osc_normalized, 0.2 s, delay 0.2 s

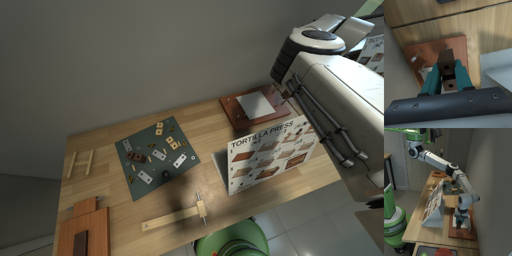R 781 -432 168, 0 0 -100, -100 -1 0, 30. Base. Head -17 63. Camera 503 176 620, 43 -13 -89, -29 -96 0

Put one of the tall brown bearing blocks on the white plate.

[-0.003, 0.002, -0.025, 0.000, 0.000, 0.000, 0.58, 0.000, 0.000, 0.000, 0.000, 0.000]
